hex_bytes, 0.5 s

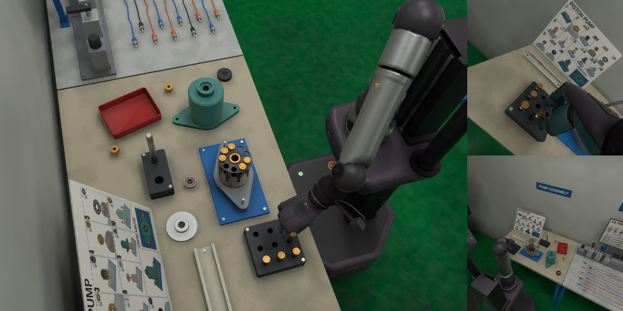R 195 1079 383, 0 100 0, -91 0 -43, 6, tips 15 31 124, 16 59 125, 7 44 67, -9 40 59, -21 39 54. Base. Camera 2022, 4 87 49, 100 -4 0

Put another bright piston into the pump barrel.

5B282232A800800800FFF8008008008008008008018027DD80180B7ED7FA80E7F6800800800
